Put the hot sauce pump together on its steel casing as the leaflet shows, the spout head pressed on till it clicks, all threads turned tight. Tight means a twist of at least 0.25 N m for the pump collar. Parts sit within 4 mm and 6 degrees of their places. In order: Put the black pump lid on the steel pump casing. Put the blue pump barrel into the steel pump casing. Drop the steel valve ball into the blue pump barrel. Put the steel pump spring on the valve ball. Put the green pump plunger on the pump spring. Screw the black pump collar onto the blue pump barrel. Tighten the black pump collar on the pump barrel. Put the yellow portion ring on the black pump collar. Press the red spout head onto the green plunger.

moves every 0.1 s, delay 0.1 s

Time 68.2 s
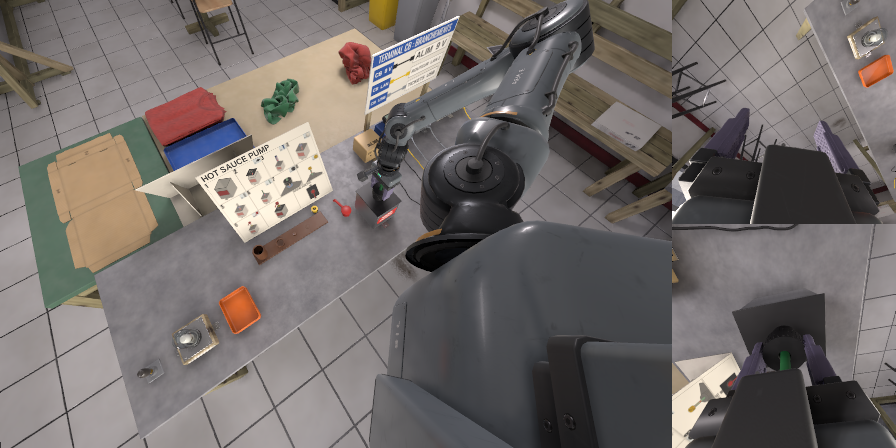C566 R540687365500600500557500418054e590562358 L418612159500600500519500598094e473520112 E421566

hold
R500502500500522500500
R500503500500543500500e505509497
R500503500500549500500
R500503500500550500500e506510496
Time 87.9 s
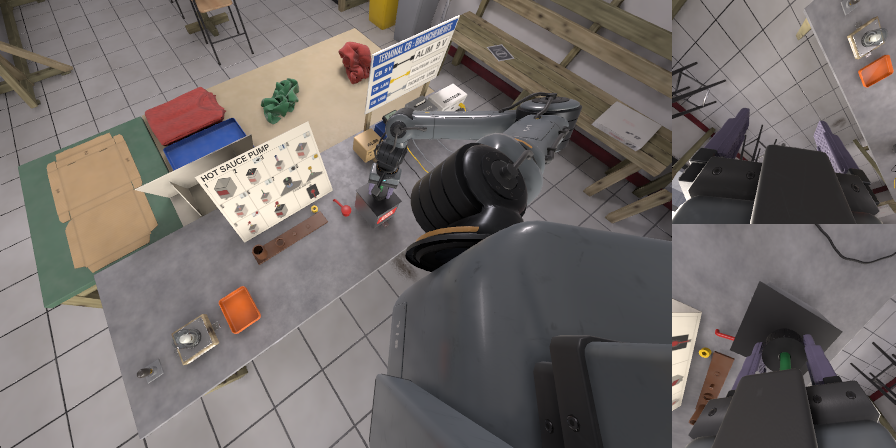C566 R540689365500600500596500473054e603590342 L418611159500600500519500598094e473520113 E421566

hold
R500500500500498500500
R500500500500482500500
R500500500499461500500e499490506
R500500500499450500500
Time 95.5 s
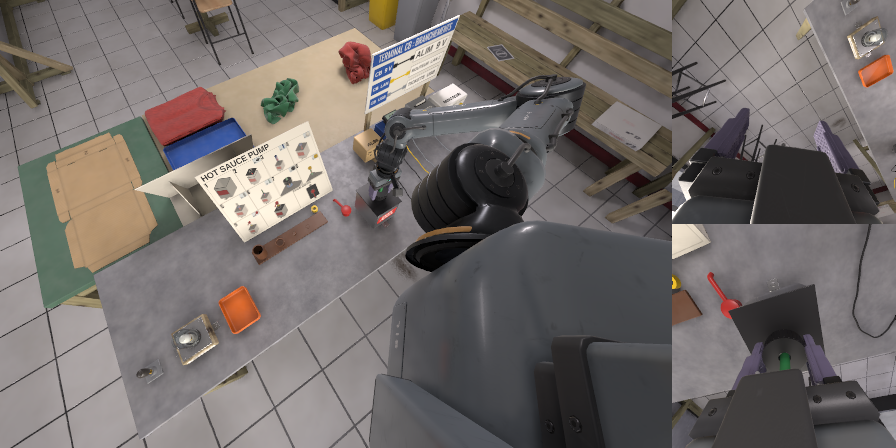C566 R540690365500600500589500546054e601583347 L418611159500600500519500598094e473520113 E421566

hold
hold
hold
R500499500
R500491500
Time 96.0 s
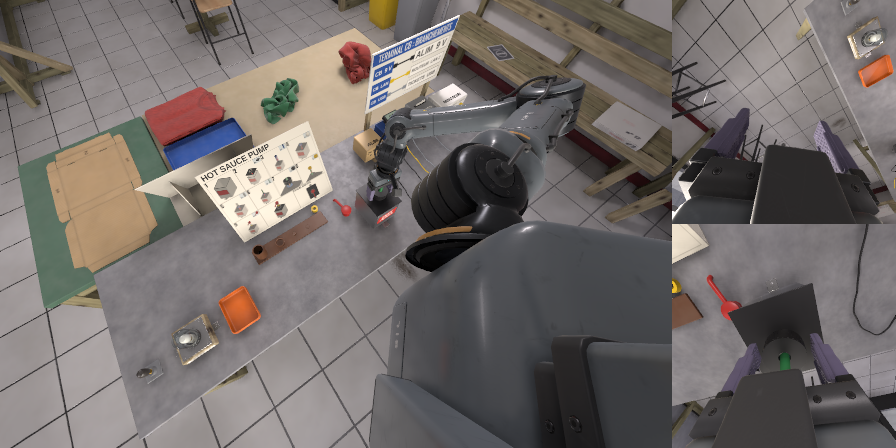C566 R540690365500600500590500544072e601584346 L418611159500600500519500598094e473520113 E421566

R500482500
R500469501e505482499
R496458500500500500493e501471504
R484458501500499500500e489466515
R471467501500498500484e475470525
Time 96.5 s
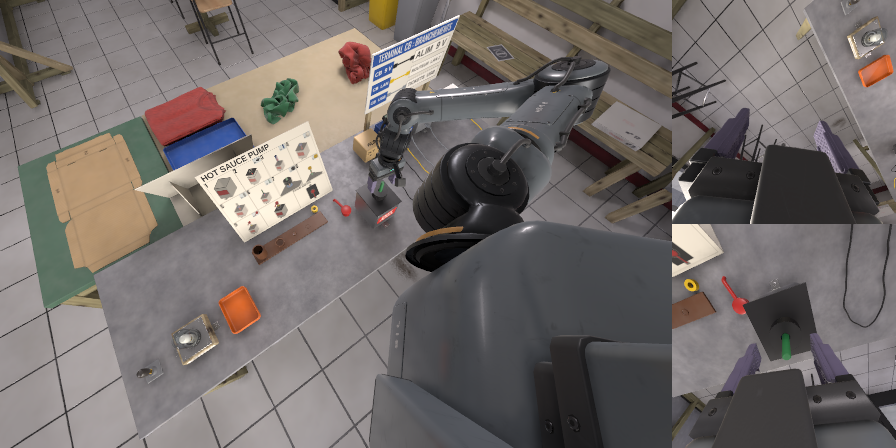C566 R537672365500600500590500544072e601572348 L418611159500600500519500598094e473520113 E421566

R458487500499496500500
R452507500499496500478
R450518501500496500500
R452524501500496500475
R455528501500496500500
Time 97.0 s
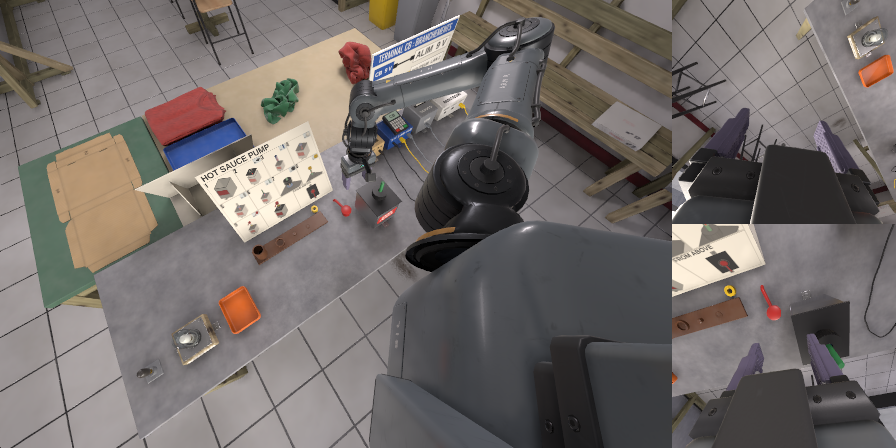C566 R512675365500600500586500550049e575570366 L418611159500600500519500598094e473520113 E421566

R457529501500497500496
R458531501500497500500
R459533501501496500500
R460534501501497501500
R462535501500497501500
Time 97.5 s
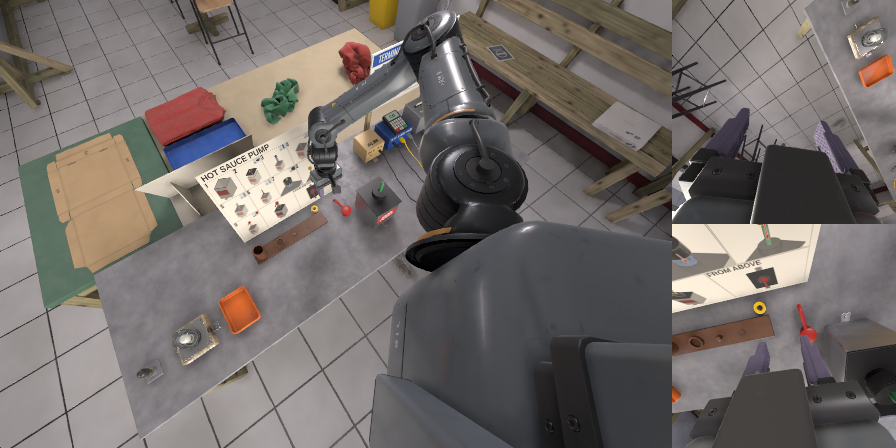C566 R488693366500600500583500556045e542573373 L418611159500600500519500598094e473520113 E421566

R470538500e455520495
R478539500500498500500e466522493
R490532500
R496520500
R500510501
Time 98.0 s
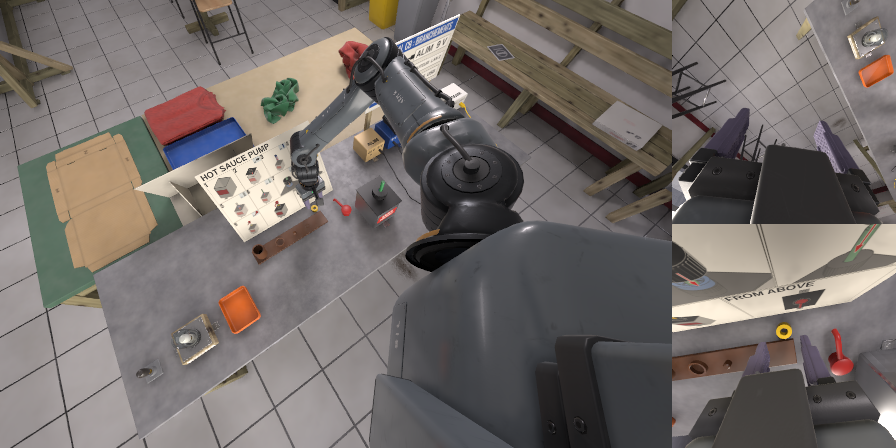C566 R478711366501600500581500558045e524583370 L418610159500600500519500598094e473520113 E421566

R500504501
hold
hold
hold
R500506500
R500512500
